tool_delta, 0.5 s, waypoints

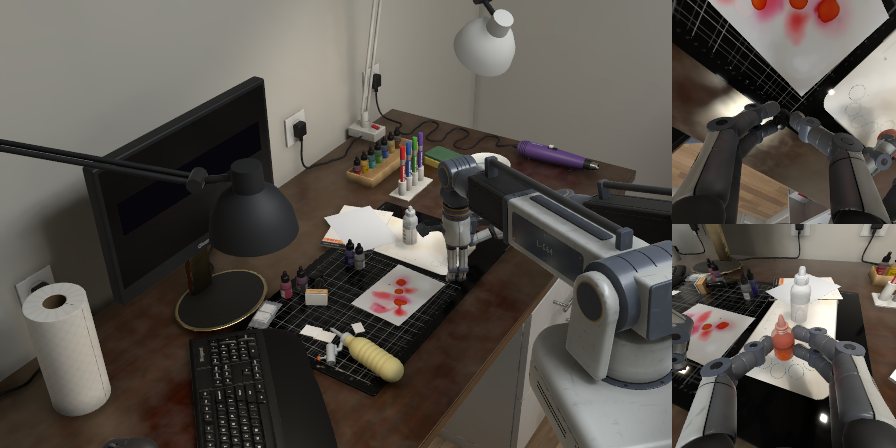R 235 1044 1552, -89 39 24, 26 -1 96, 18, tips 0 -18 145, 12 16 146, -12 17 146. L 211 1053 1417, 0 100 1, -5 0 100, 10, tips 0 14 145, 12 -13 146, -12 -13 146. Camera 1113, -2 54 84, 100 4 0

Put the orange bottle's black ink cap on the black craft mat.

R485503530500500500485t500520492i500484493m500484493 L502497537500500500490t500492497i500508497m500507498
